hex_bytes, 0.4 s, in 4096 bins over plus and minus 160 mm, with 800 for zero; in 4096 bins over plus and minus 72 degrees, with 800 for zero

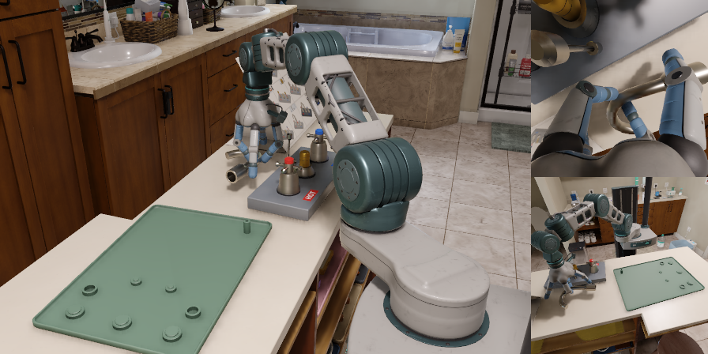R -22 537 1250, 0 100 0, -99 0 12, 14, tips 0 -16 155, 97 0 156, 0 17 157, -108 0 151. Base. Camera 589, 0 43 90, 100 1 0

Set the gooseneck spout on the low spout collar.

8027FD74C800800800FF58008008008008008008007F27EC800800800800800800
